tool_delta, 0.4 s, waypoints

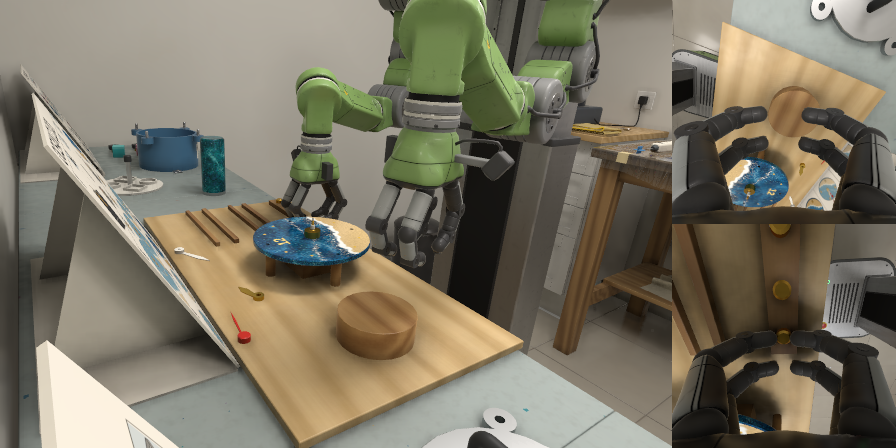R -28 317 857, 0 100 1, 84 -1 55, 12, tips 18 -14 131, 18 14 131, -18 14 131, -18 -14 131. L 104 214 487, 0 100 0, -61 0 -79, 33, tips 18 25 131, 18 -25 131, -18 -25 130, -18 24 131. Base. Camera 340, 2 35 94, 100 -6 0

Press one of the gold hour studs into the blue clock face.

R500500500501499500502t500498499i500501500m500492500r500508500 L500499500500500500499t500499500i500500501m500500500r500500500 B499500500
